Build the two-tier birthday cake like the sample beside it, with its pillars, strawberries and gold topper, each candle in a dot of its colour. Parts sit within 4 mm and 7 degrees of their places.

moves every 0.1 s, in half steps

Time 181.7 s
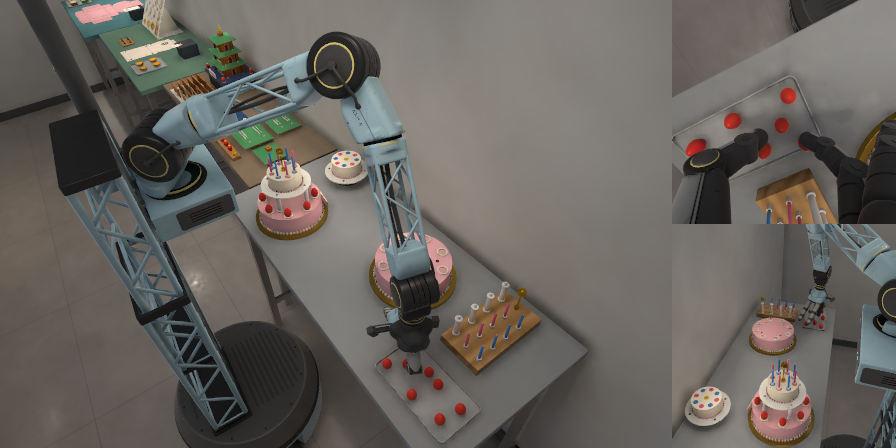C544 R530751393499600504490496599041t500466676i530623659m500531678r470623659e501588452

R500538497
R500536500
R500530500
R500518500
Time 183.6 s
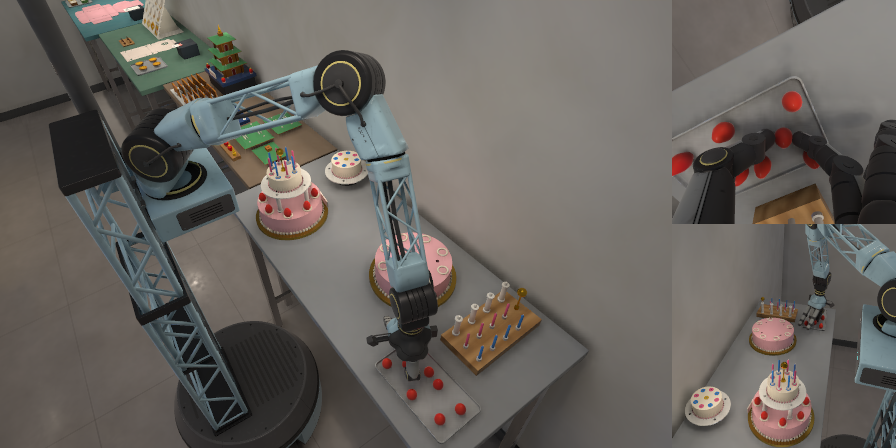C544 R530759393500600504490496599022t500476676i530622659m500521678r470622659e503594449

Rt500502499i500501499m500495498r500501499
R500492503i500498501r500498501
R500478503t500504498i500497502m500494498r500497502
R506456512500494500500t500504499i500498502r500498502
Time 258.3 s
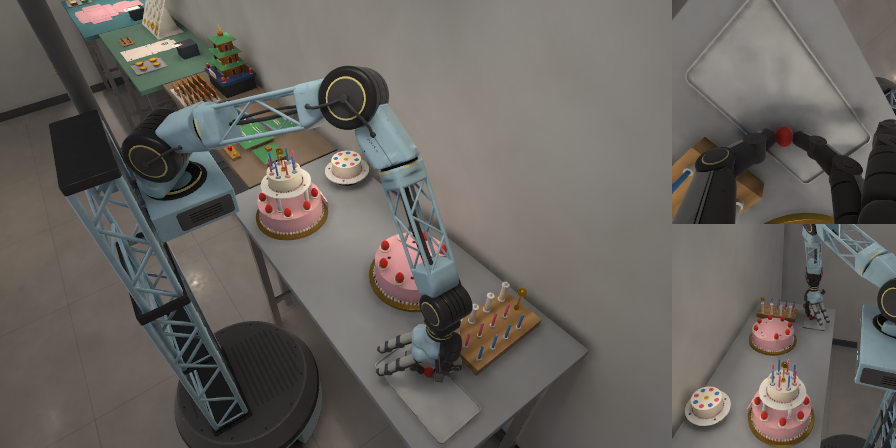C544 R544759387495600501401495516021t500477677i530621660m500521679r470624657e505601447

Rt500503498i500501499m500494497r500495504
Ri500499501r500493506
R499492502i500498501m500495499r500492506
R499476504i500498501m500496499r500492506
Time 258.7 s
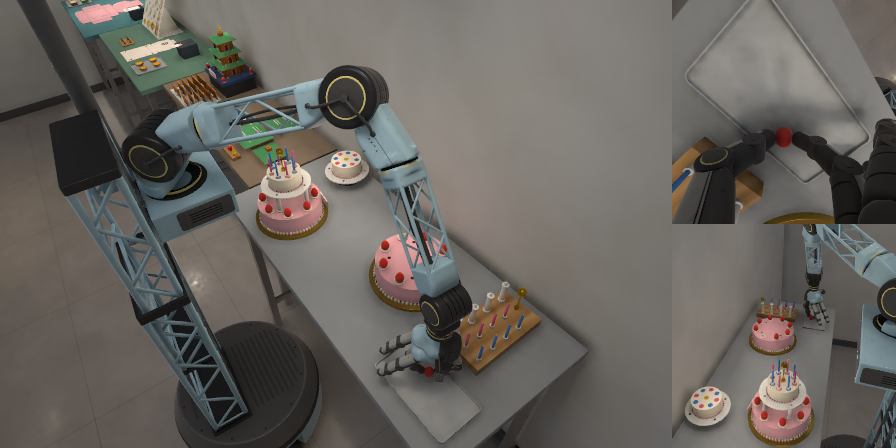C544 R544758387495600501401495516021t500477676i530618663m500520678r470617663e505600447

R498456522
R498438552i500494504r500496503
R494434582
R494436599e480428571
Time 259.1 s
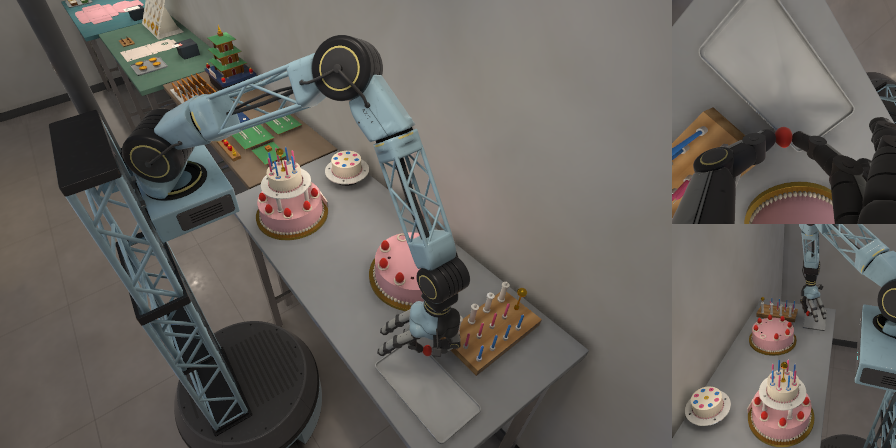C544 R543747398496600500401496516021t500477676i530612666m500521678r470612667e502590455

R491446605
R493452606
R492460611
R494462615i500499501r500499501
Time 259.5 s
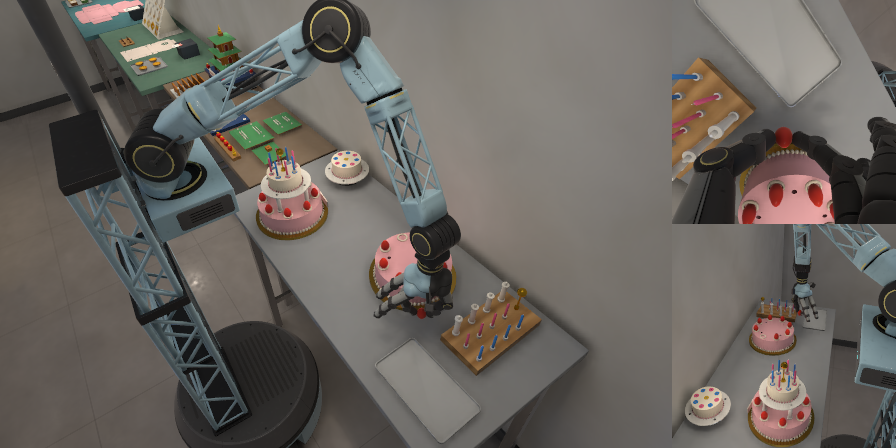C544 R542738417496600500401496516021t500477676i530612667m500521678r470612667e498578471

R493464613
R494466612e471460573
R493470613
R491474615
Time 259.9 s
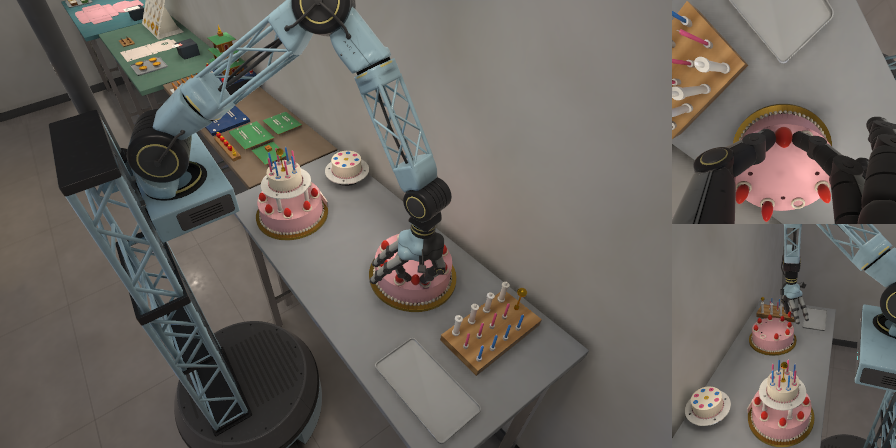C544 R540731440496600500401496516021t500477676i530611668m500521678r470611668e492570487

R493478616
R493482616
R493486616
R493490616
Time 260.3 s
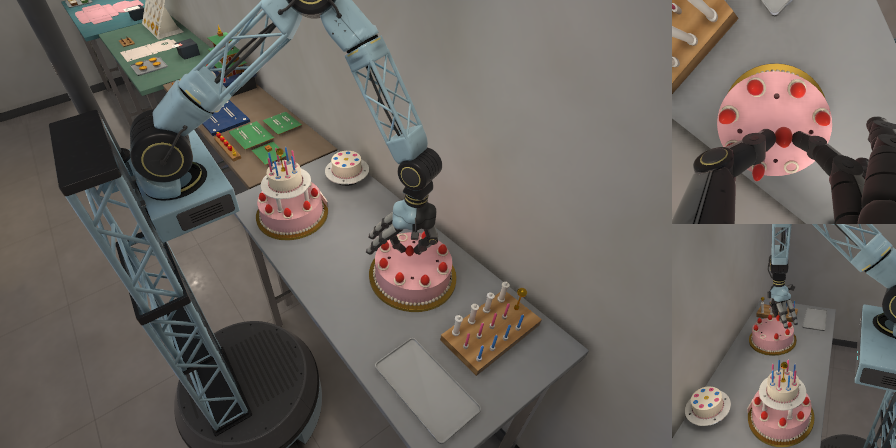C544 R539727466496600500401496516021t500477676i530611668m500521678r470611668e485565503

R492498618e471494566
R492508618
R494522602
R495538578
